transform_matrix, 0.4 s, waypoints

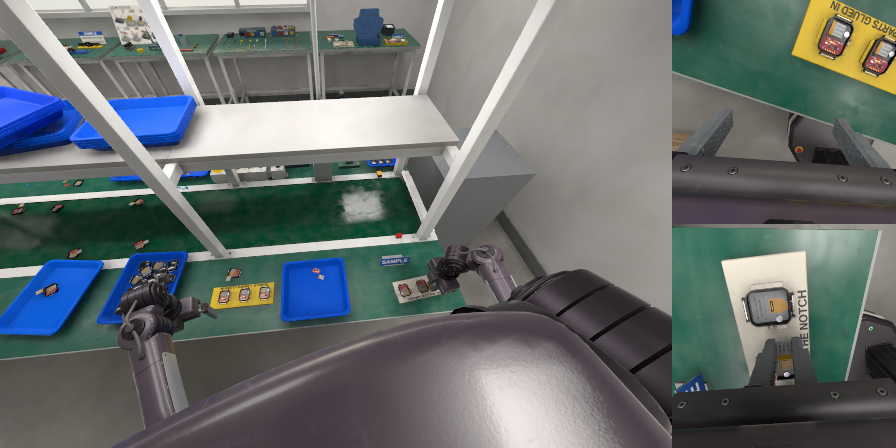R 279 -463 31, -1 0 -100, -99 16 1, 16. L 420 321 107, 0 0 -100, 0 -100 0, 110. Base. Camera 122 -27 826, 55 -21 -81, -35 -94 0
right matrix: -0.159 -0.987 -0.005 0.279 -0.987 0.159 0.000 -0.463 0.001 0.005 -1.000 0.031; gripper: 0.016
left matrix: 1.000 0.000 -0.002 0.420 0.000 -1.000 0.002 0.321 -0.002 -0.002 -1.000 0.107; gripper: 0.110
base: 0.000 0.000 0.000

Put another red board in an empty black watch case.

right matrix: -0.160 -0.987 -0.005 0.279 -0.987 0.160 0.001 -0.464 0.000 0.005 -1.000 0.029; gripper: 0.031
left matrix: 1.000 0.000 -0.001 0.420 0.000 -1.000 0.001 0.321 -0.001 -0.001 -1.000 0.107
